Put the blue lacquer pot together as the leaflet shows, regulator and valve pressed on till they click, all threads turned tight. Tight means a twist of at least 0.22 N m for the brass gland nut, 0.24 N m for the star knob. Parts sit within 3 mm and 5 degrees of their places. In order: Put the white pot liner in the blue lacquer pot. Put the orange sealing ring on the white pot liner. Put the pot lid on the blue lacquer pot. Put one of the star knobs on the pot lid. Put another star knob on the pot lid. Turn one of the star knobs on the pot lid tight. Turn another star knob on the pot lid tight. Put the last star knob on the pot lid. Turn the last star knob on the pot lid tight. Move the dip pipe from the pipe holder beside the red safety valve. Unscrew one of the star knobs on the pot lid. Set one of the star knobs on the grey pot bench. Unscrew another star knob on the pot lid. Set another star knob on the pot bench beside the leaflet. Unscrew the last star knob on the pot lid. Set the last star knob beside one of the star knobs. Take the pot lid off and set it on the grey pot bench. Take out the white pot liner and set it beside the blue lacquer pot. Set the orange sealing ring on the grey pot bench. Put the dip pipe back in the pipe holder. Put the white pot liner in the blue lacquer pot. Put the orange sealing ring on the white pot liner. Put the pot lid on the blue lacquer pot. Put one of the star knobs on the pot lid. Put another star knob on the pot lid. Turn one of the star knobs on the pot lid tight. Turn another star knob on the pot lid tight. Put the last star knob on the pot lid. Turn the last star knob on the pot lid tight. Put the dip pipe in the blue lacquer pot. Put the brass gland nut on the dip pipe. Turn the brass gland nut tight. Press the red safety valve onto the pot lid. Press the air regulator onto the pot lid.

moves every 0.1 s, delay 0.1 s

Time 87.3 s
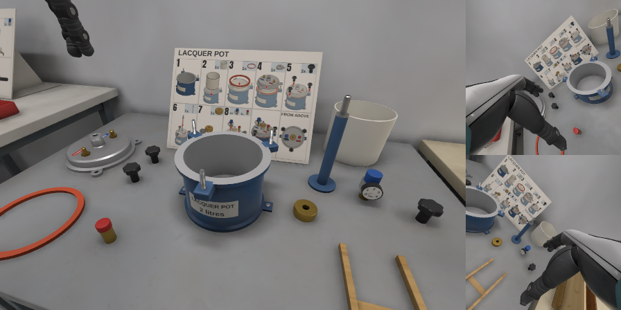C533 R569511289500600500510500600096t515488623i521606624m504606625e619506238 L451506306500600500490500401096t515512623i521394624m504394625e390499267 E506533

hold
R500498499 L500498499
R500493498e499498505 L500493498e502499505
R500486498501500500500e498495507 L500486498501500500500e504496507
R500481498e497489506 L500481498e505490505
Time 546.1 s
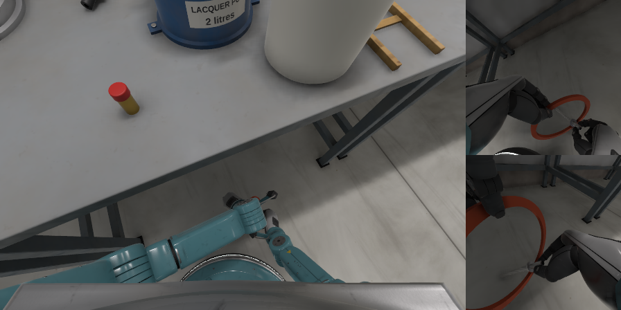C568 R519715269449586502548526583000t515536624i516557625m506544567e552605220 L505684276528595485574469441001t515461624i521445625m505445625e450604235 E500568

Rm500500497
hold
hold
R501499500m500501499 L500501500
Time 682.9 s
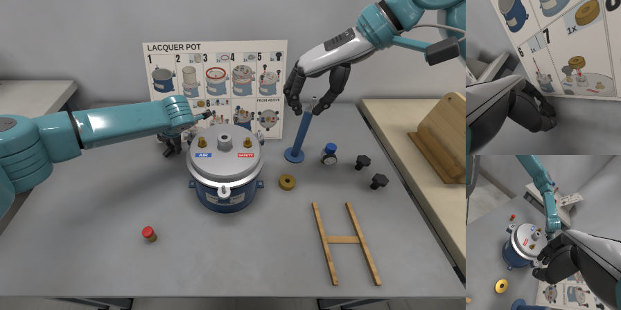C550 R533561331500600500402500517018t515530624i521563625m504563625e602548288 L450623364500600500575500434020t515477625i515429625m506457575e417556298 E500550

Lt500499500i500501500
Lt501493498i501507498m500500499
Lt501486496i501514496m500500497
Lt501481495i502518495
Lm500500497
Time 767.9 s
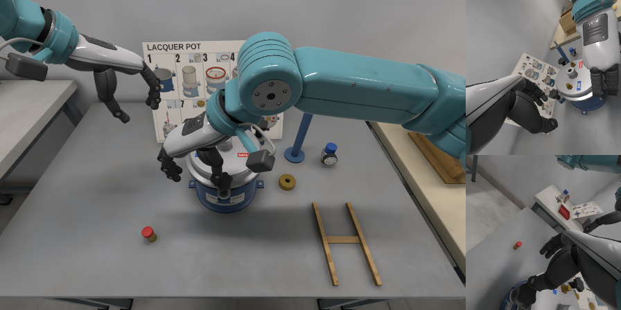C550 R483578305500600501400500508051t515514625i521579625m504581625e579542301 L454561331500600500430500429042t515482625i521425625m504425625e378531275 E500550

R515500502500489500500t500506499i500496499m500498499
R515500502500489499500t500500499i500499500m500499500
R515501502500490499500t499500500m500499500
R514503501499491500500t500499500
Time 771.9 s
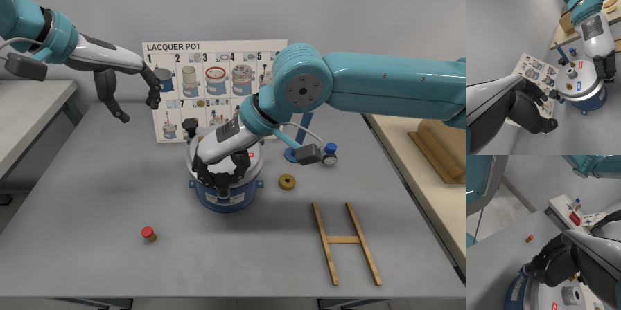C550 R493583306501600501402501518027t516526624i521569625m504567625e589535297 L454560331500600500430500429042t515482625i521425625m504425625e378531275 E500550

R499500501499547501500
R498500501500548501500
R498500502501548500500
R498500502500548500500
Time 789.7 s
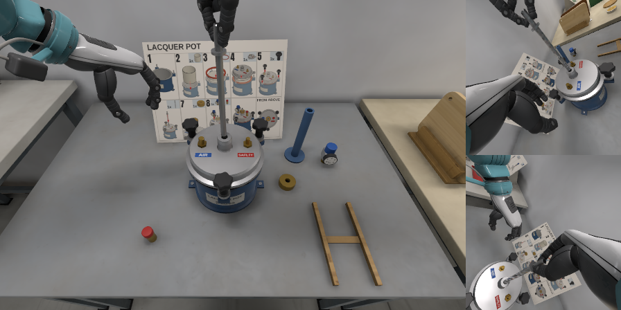C550 R493529333500600500443500582000t516537624i516558625m507545563e575498291 L454561331500600500430500429042t515482625i521425625m504425625e378531275 E500550

hold
hold
hold
hold
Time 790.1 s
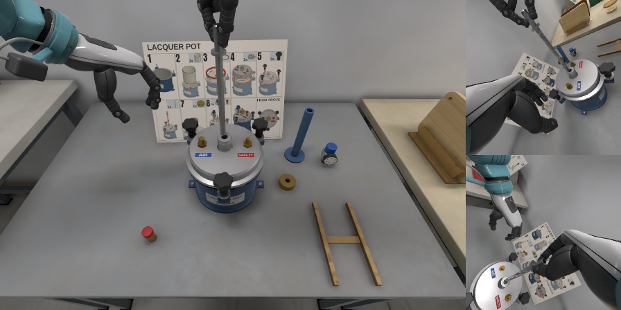C550 R493529333500600500443500582000t516537624i516558625m507545563e575498291 L454561331500600500430500429042t515482625i521425625m504425625e378531275 E500550

R500500499
R501501498
R502502498
R502501498
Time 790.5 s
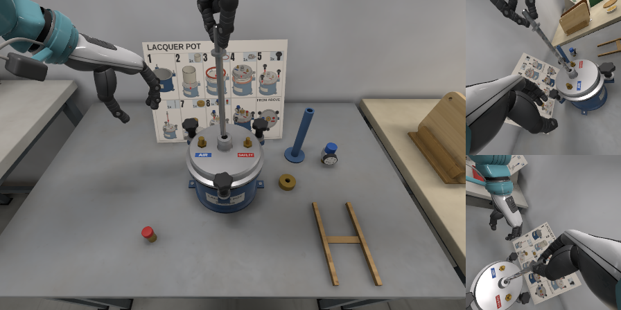C550 R493530332500600500443500582000t516537624i516558625m507545563e575498291 L454561331500600500430500429042t515482625i521425625m504425625e378531275 E500550

R501501499
hold
hold
hold
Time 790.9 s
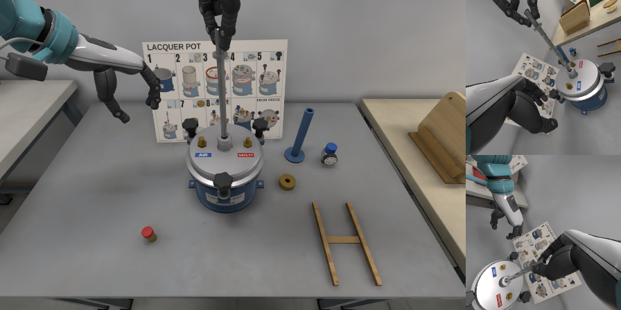C550 R493530332500600500443500582000t516537624i516558625m507545563e576498291 L454561331500600500430500429042t515482625i521425625m504425625e378531275 E500550

hold
hold
R500501500
R500502499
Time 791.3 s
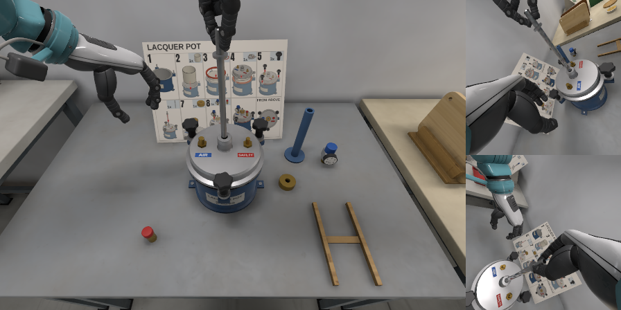C550 R493530332500600500443500582000t516537624i516558625m507545563e576498291 L454561331500600500430500429042t515482625i521425625m504425625e378531275 E500550

R500504500
R500504500
R500504500
R500504500
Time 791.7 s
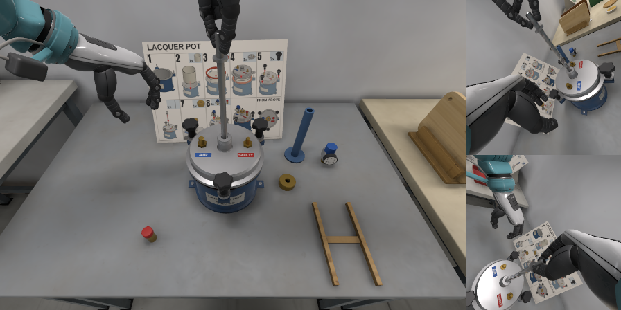C550 R493532332500600500443500582000t516537624i516558625m507545563e576499291 L454561331500600500430500429042t515482625i521425625m504425625e378531275 E500550

R501505500
R501504500
R500503500
hold
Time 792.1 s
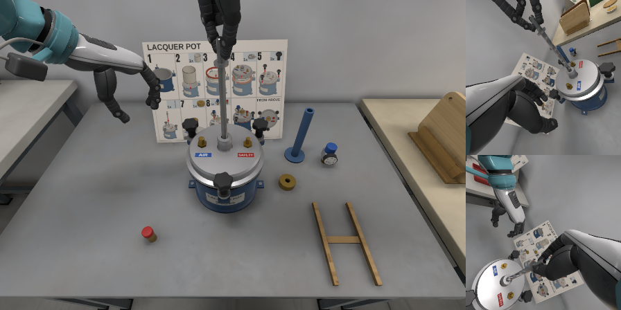C550 R494534332500600500443500582000t516537624i516558625m507545563e577500292 L454561331500600500430500429042t515482625i521425625m504425625e378531275 E500550

Rt500514495
hold
hold
R500508499
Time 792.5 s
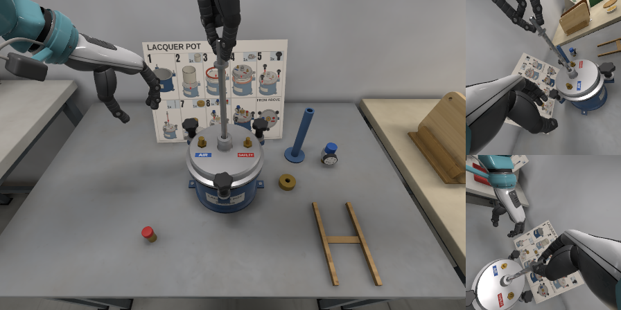C550 R494534332500600500443500582000t515537624i516558625m507545563e577500292 L454561331500600500430500429042t515482625i521425625m504425625e378531275 E500550

R500516499
R500522500
R500524500
R500525500e503508503
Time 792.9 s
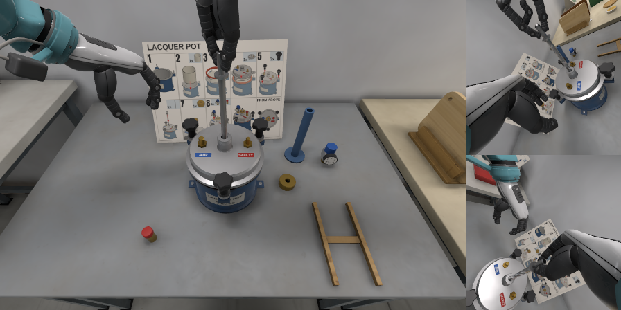C550 R493541332500600500443501582000t515537624i516558625m507545563e578504293 L454561331500600500430500429042t515482625i521425625m504425625e378531275 E500550

R501526500e503508503
R501526500e504509503
R500526499
R500526499
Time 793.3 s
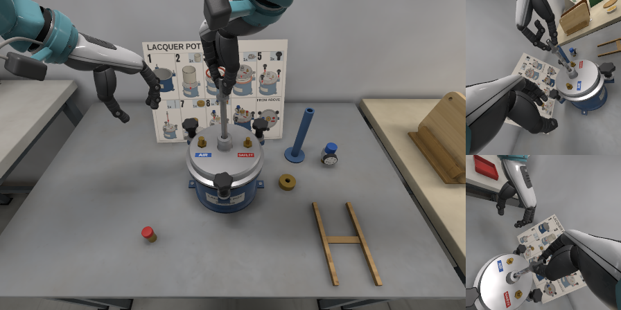C550 R494552331500600500443500582000t515537624i516558625m507545563e579507295 L454560330500600500430500429042t515482625i521425625m504425625e378531275 E500550

R500525500
R500525500
R500526499
R500525500
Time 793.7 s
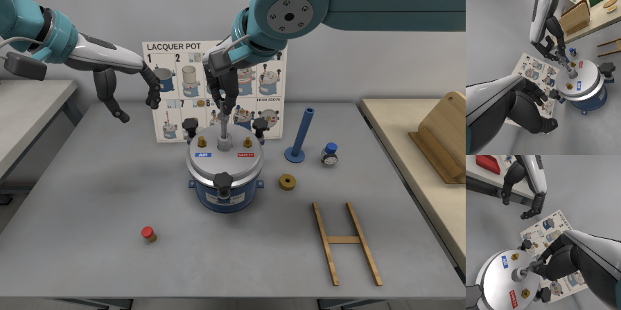C550 R494564331500600500443501582000t515537624i516558625m507545563e580513296 L454560330500600500430500429042t515482625i521425625m504425625e378531275 E500550

R501522500
R501517500e499506502
R500511500e500503501
hold
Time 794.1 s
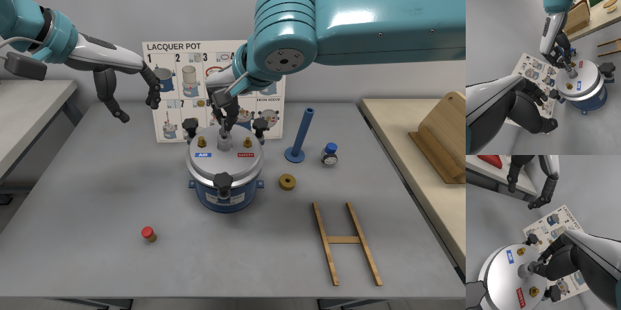C550 R494571331500600500443500582000t515537624i516558625m507545563e580516297 L454560331500600500430500429042t515482625i521425625m504425625e378531275 E500550

R500502500
hold
hold
hold
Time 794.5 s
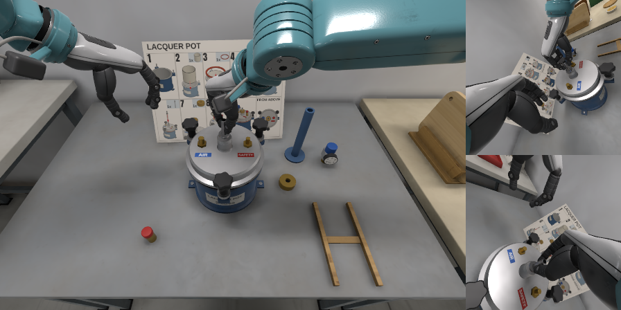C550 R494572331500600500443500582000t515537624i516558625m507545563e580516297 L454560330500600500430500429042t515482625i521425625m504425625e378531275 E500550

R500501500
R500503500
R500504500
R500504500
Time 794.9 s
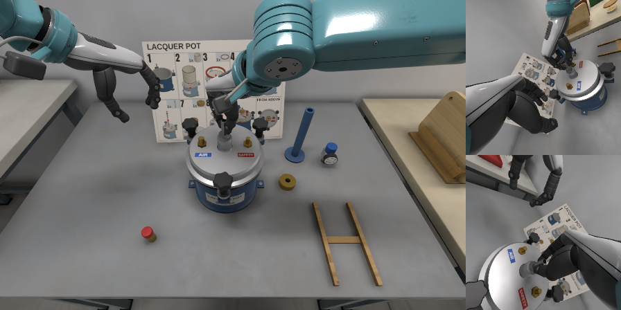C550 R494573331500600500443500582000t515537624i516558625m507545563e580516298 L454560330500600500430500429042t515482625i521425625m504425625e378531275 E500550

R500503500
R500500500
Rt502515495
hold
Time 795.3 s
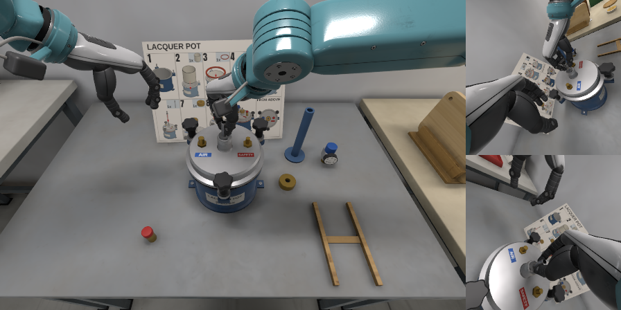C550 R494573331500600500443500582000t515537624i516558625m507545563e580517298 L454560330500600500430500429042t515482625i521425625m504425625e378531275 E500550

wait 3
Rt502513495i502486495
R500501500t501506498i501494498
Rt500499500i500501500
R500499500t500499500
R500493500t500499500i500502500
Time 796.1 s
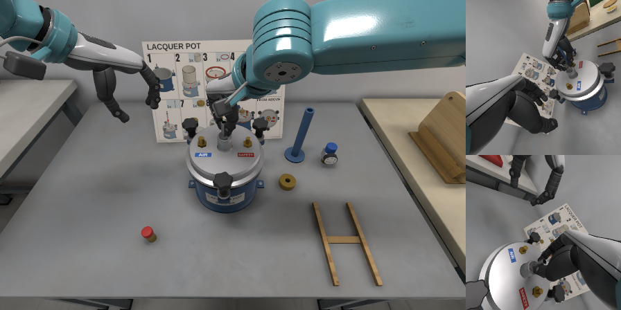C550 R494573331500600500443500582002t515535624i516560626m507545563e580517298 L454560330500600500430500429042t515482625i521425625m504425625e378531275 E500550

R500486500t500498500i500502500
R500477500t500496500i499504500
R500473500t500491500i499507500m500498503
R500475500m500498505
